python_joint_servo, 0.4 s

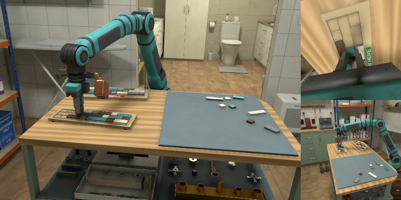R joints 41 25 77 0 78 -105, 697 -547 42, 0 0 -100, -90 44 0, 24. Camera 1755 -537 492, -90 25 -37, 26 97 2
arm.servo_j([0.711, 0.432, 1.350, 0.003, 1.359, -1.831])
arm.gripper.move(0.024)

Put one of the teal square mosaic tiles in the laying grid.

arm.servo_j([0.711, 0.433, 1.359, 0.003, 1.347, -1.831])
arm.gripper.move(0.000)
